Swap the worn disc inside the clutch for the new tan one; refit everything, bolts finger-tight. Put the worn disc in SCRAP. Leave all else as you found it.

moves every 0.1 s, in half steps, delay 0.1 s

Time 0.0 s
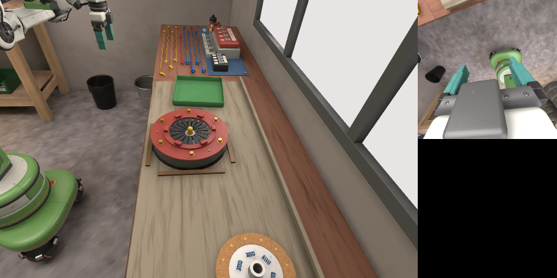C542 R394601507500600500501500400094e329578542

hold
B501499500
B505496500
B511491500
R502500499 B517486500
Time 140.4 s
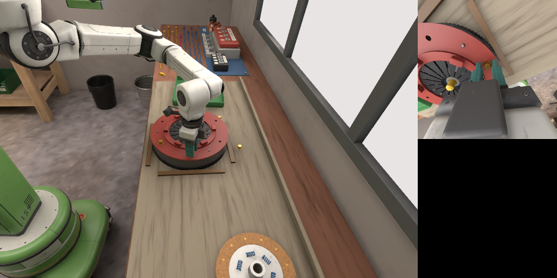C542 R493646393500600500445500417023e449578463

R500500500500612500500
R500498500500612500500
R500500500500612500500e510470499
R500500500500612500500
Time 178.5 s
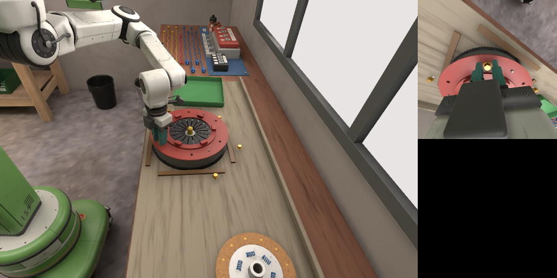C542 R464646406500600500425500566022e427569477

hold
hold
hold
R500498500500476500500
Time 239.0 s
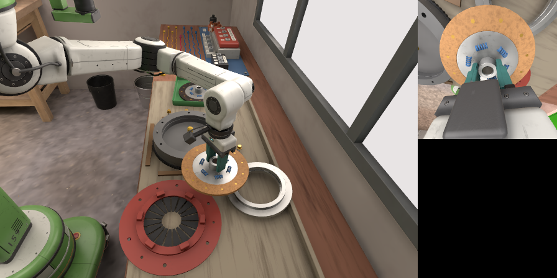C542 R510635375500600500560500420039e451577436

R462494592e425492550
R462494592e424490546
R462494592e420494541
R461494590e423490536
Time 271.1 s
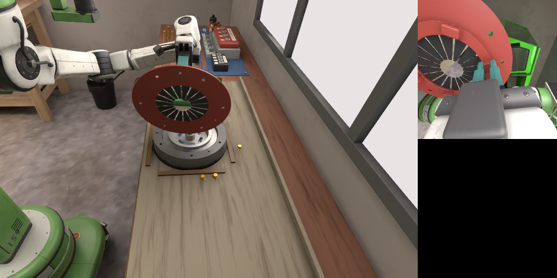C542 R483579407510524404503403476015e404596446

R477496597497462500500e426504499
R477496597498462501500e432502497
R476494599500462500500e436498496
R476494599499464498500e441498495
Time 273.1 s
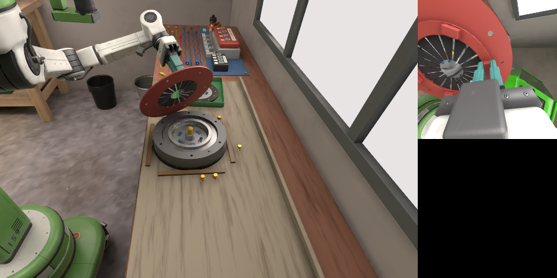C542 R483598433551551430530414459015e381594445

R529528457524500516500e520470517
R527532461525502518500e524466519
R526534462525502518500e528466518
R524538464527500519500e534464519
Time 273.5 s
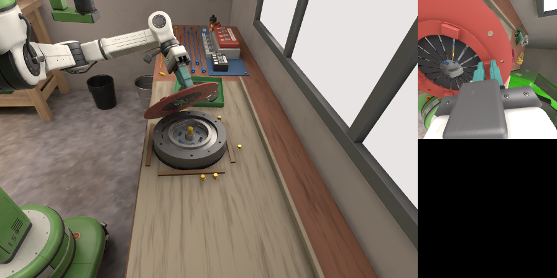C542 R490607424541571443542429443015e386588449

R524540464527500519500e538462517
R523542468527500519500e545462517
R523542468525502518500e551464514
R521544469525502518500e559466511
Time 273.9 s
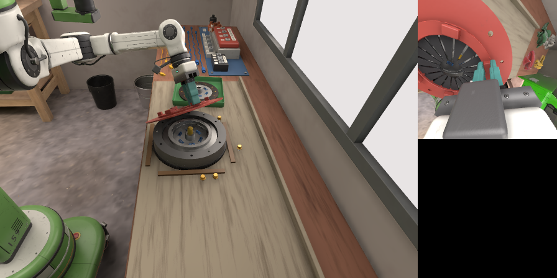C542 R495615418532584456550445433015e395581452

R520546470525502518500e562466508
R519548473525500518500e564470504
R516546476523500518500e565474500
R513540478520502514500e560480497
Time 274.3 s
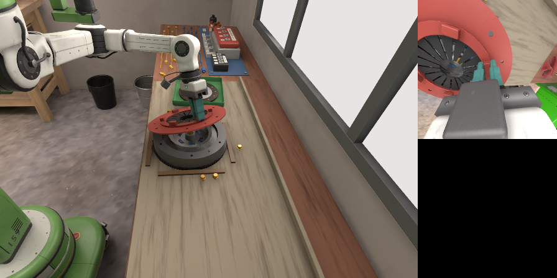C542 R499628411518595474556468424015e409575453

R511532483517502511500e553486495
R510524487513500510500e540490495
R506518492511500507500e532492494
R505514493508500506500e523494496
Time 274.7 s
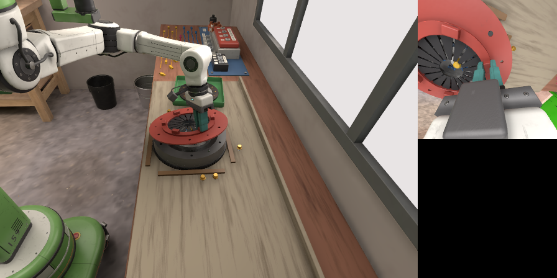C542 R501634409512598483558480421015e418573452

R503510495507500505500e520496496
Re512496498
hold
hold
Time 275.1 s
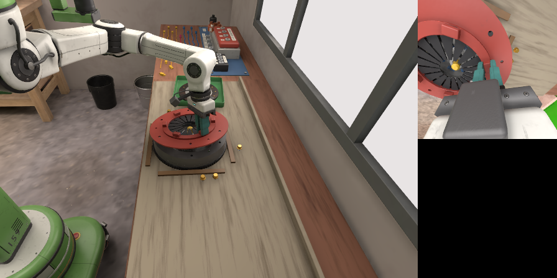C542 R502635408510598485558482420015e421572451

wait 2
R499500498503500500500
R500506497504500502500
R500508494505500503500
R500506494505500503500
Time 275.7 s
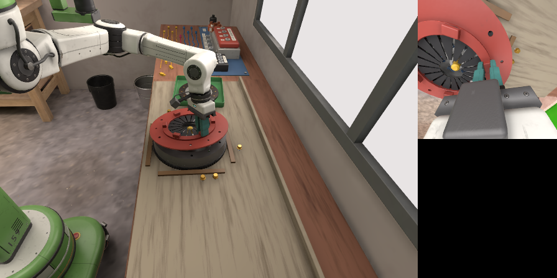C542 R502637408509599488558485420015e423572451

R500506494504500502500
R500506497503500503500
R503504497503500503500
R503500497
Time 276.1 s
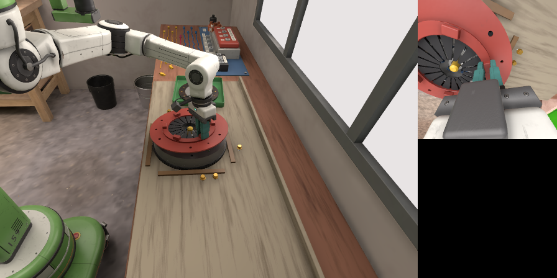C542 R502639407507599491558489420015e425572450

R502498496501500502500
R502498496
R503498495
hold
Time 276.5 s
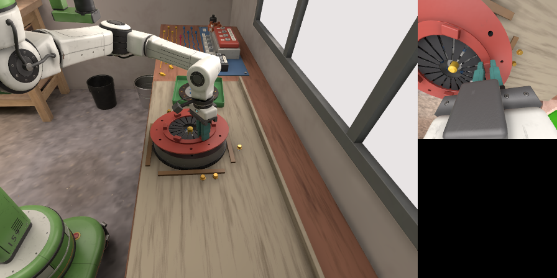C542 R503640406506600492559490420015e427572450

R500498497501500502500
R500502497
R500506497505500503500
R500508497505500503500
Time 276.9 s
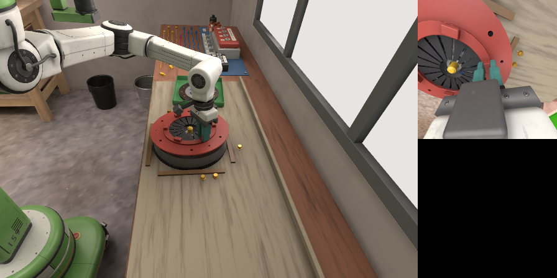C542 R503642406504600495559493419015e428572449

R499508498504500505500
R500508500504500505500
R500508500505500503500
R500506500504500502500e515492496
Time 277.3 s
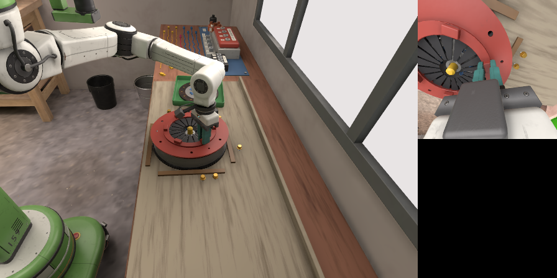C542 R503644406501600498559497419015e431573448

R499502498503500500500
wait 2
R500494500
hold
R500496500500500500500
R500500500501500502500
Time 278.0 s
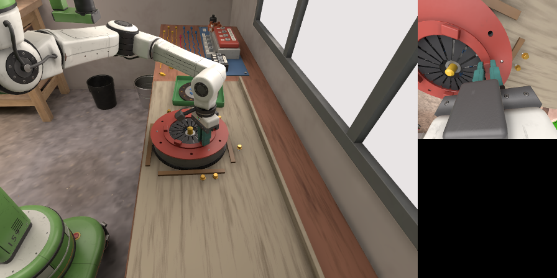C542 R503645406501600499559499419015e432572448

R500506500504500502511
hold
R497500500500500500500
hold
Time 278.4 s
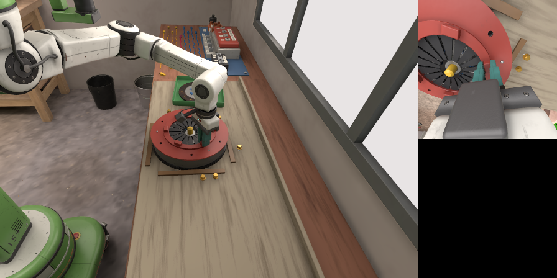C542 R503646406500600501559501419023e433572447

R500500500
hold
hold
hold
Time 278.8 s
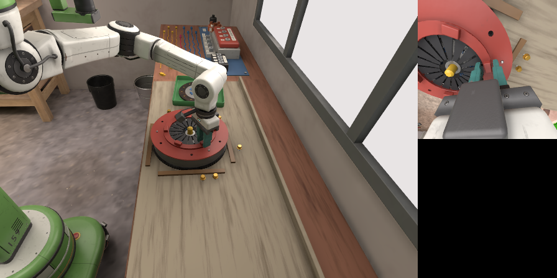C542 R503646406500600500559500419026e433572447

Re496514498
Re493532495
R499500498e488550492
Re488556489
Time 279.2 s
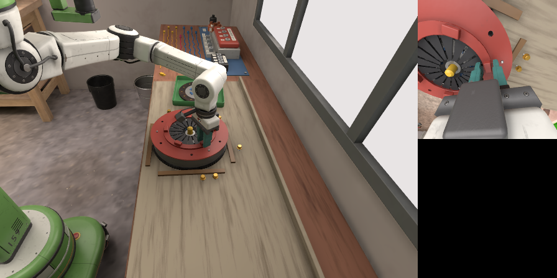C542 R503646406500600500559500419026e432578447

Re488558486
Re493544488
hold
hold
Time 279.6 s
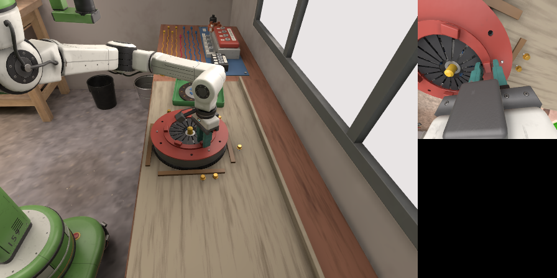C542 R503646406500600500559500419026e430586444

hold
R500490500
R499480498500500500497
R501474492
R500476482500496500497
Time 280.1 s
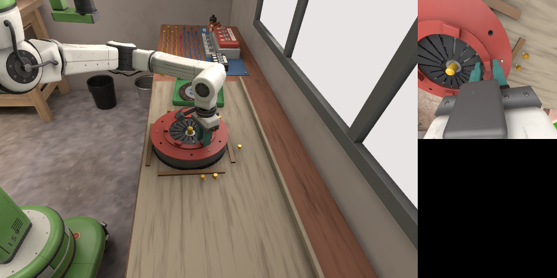C542 R503643406500600500559500419026e430585445

R501484460500482500500
R501490442500464500500
R501498423500440500500
R500502416500422500500e540530467
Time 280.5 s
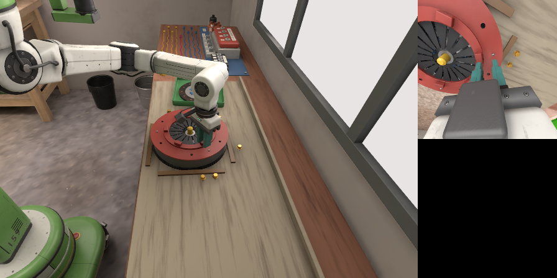C542 R503640396500600501573500431023e436588441

R501510418500414500500e537536463
R502518428500412500500e530542461
R500532448499412498500e514550464
R500542466499414498500
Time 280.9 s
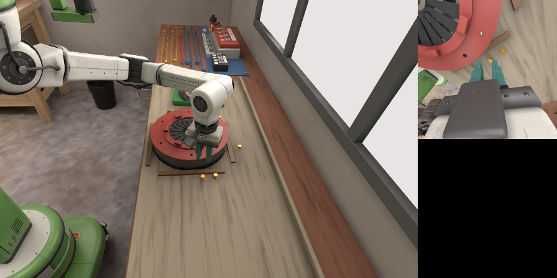C542 R503644379500600500600500493023e442596434

R500548484500428500500
R500550494500448500500
R500540500500472500500
R498528501
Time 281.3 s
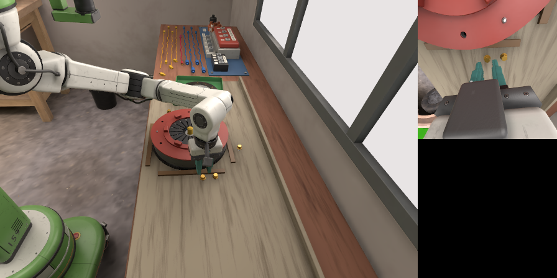C542 R503654377500600500595500532023e440606429

hold
R500504500
hold
hold
hold
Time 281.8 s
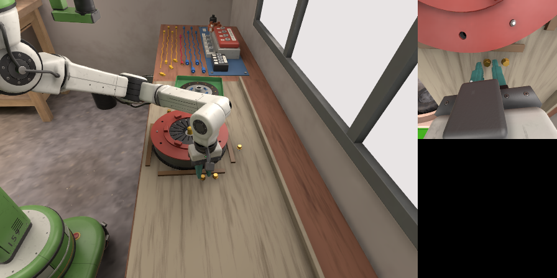C542 R503656377500600500595500533023e439606428

R497506500
R497512500
R499516498e496502501
R500512500
R500508500
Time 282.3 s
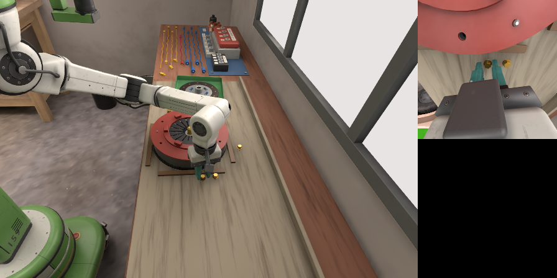C542 R503659377500600500595500533023e439607428

hold
R500500500
R500498500500500500485
hold
hold
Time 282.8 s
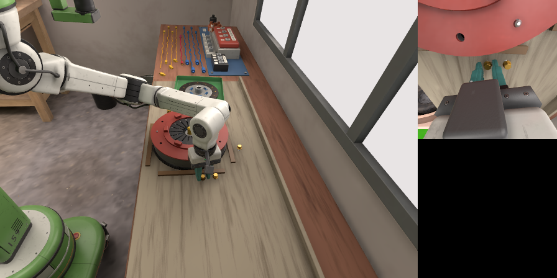C542 R503659377500600500595500533022e438607428

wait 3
R500500500500500500495
hold
hold
R500488500
R500472500
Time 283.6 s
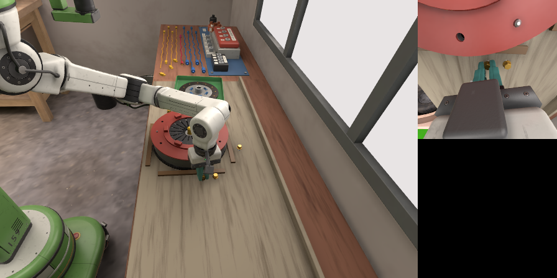C542 R503659377500600500595500533013e439607428

R500454500
R499440498
R500434500500496500500e516470513
R498432501500490500500e518456519
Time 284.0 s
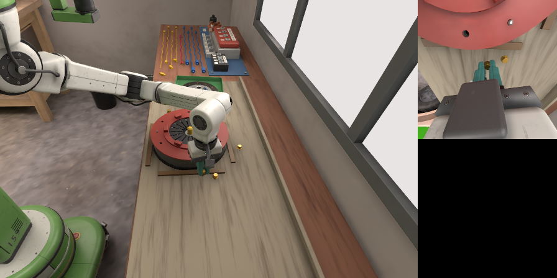C542 R503649377500600500594500533013e441603430

R490438506500482500500e509450526
R477446517500478500500e494450534
R452468536500474500500e459462545
R428488551500474500500e425486547
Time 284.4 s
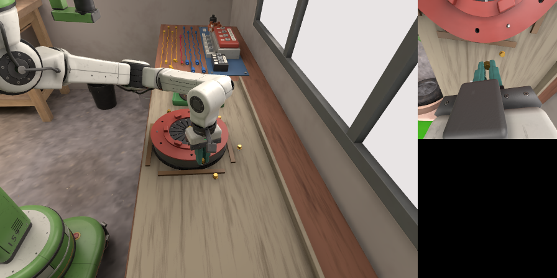C542 R498637381500600500588499547013e439593437

R414498559498474501500e401508541
R414500562498474501500e393514535
R412500563500474500500e388514526
R412500563501474502500e386510520
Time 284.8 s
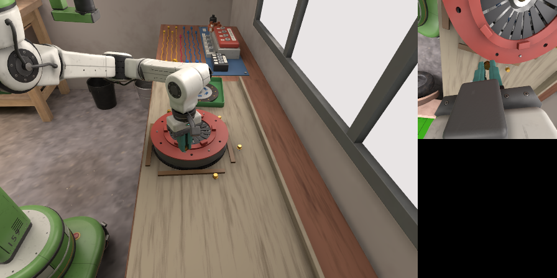C542 R483636392501600500579500561013e417595445

R418500558501476502500e391504513
R429500552500476503500e400504508
R447508537498480501500e425506501
R467514523500484500500e454506495
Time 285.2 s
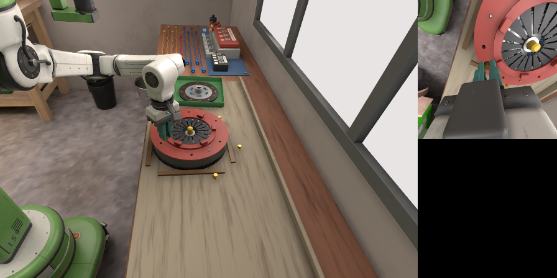C542 R466637404500600500567500574013e396596446

R485520510e475510492
R497520503
hold
R500504500
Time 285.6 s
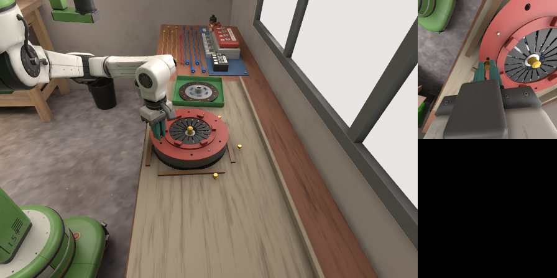C542 R464641406500600500563500578013e393598445

hold
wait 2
R500500500
R500504500
R502508499
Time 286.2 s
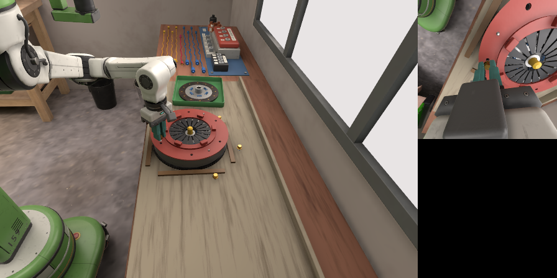C542 R464641406500600500563500577013e392598445

R502510499
R500510500
R500510500
R500510500
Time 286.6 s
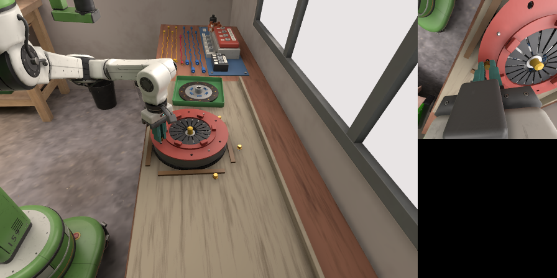C542 R464643406500600500563500577013e392600444

R500510500
R500510500
R500508500
R500506500
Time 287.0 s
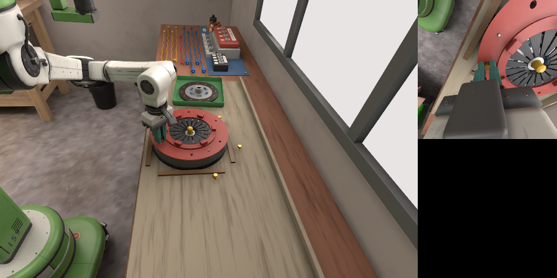C542 R464645406500600500563500577013e392600444

hold
hold
R500502500500546500500
R500502500500590500500e508452525
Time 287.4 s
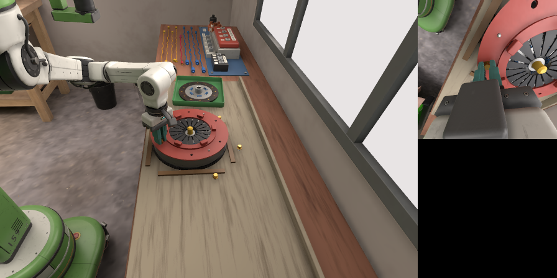C542 R464646406500600500571500570013e392599445

R499502498500612500500
R499502498500614500500
R499502498500616500500e514446522
R499502498500616500500
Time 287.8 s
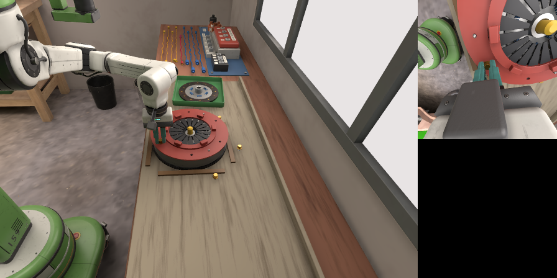C542 R464646406500600500600500497013e394588450

R497500500500616500500
R497500500501616502500e514450517
R497500500501616502500
R497500500500616500500e517450511
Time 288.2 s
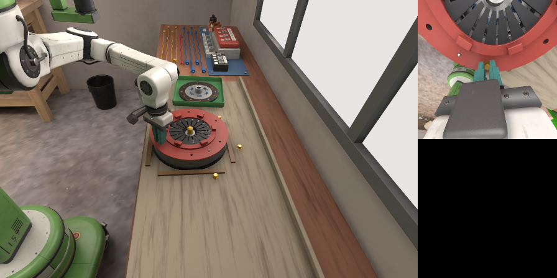C542 R464646406500600500566500425013e396578453

R497500500500614500500
R497500500501614502500
R498500501501616502500e519456507
R498500501500616500500
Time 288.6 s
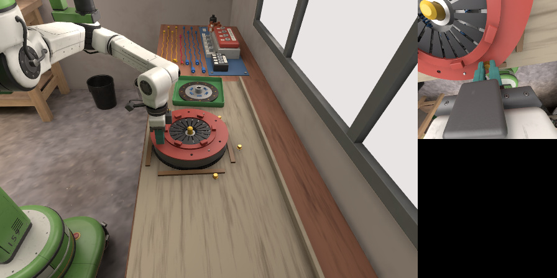C542 R464646406500600499479499402013e400569455

R498500501502616499500e517456504
R498500501502614499500e511476501
R498500501503614500500e501496502
R498500501501614502500
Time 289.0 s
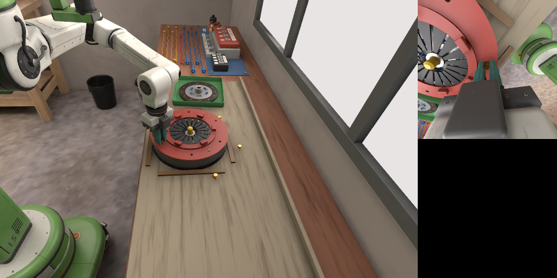C542 R464646406500600500414500448013e402564455

R498500501501616502500e500504500
R498500501500616500500
R498500501500614500500e494510500
R498500501502614499500
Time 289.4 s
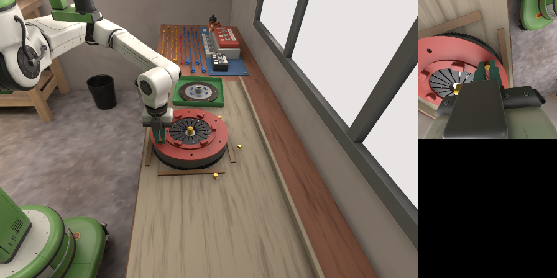C542 R464646406500600499402500518013e402564455

R498500501502614499500e503492500
R500500500501614502500e501502502
R500500500501614502500
R500500500500614500500e497506500
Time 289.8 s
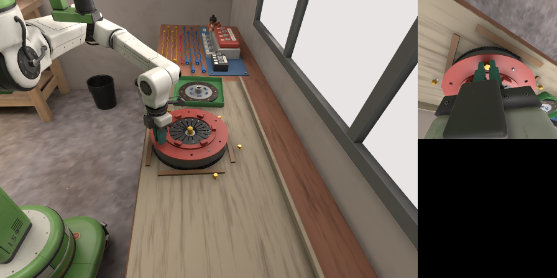C542 R464646406500600500446500584013e402564456

R500500500500614500500e502502499
R500500500500606500510e500502500
R500500500500568500500
R500500500500526500500
